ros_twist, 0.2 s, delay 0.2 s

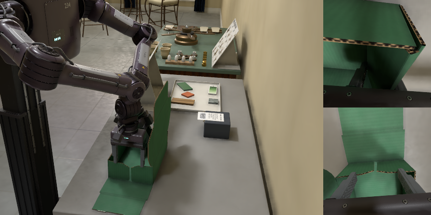R 442 -121 866, -1 1 -100, -99 -16 0, 85. L 432 108 812, 46 7 -88, -16 99 -1, 40. Base. Camera 886 -994 1546, -32 84 -44, 93 36 2

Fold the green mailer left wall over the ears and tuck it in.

right_twist: {linear: {x: 0.000, y: 0.000, z: 0.000}, angular: {x: 0.00, y: 0.00, z: 0.00}}
right_gripper: {position: 0.086}
left_twist: {linear: {x: -0.007, y: 0.029, z: 0.007}, angular: {x: 0.00, y: 0.00, z: 0.00}}
left_gripper: {position: 0.020}
cmd_vel: {linear: {x: 0.000, y: 0.000}, angular: {z: 0.00}}
